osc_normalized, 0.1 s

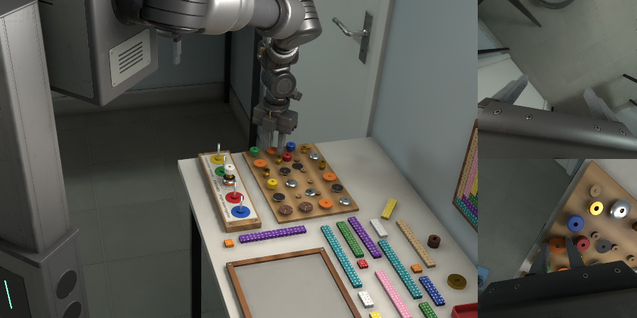R 563 -238 27, 0 0 -100, -1 -100 0, 32. L 633 172 170, 0 0 -100, 0 100 0, 110. Camera -801 -832 1010, 73 37 -57, 48 -88 3

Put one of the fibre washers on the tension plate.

[0.003, -0.005, 0.056, 0.000, 0.000, 0.000, 1.00, 0.000, 0.000, 0.000, 0.000, 0.000, 0.000, -1.00]
